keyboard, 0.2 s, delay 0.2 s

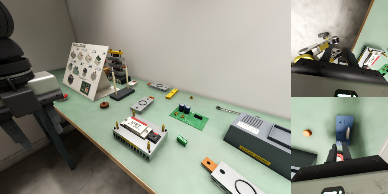R 579 274 213, 0 100 0, 94 0 -34, 18. L -215 187 166, 0 100 0, 59 0 81, 42. Base. Camera 328, 0 50 87, 100 0 0

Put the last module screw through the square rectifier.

R> f7
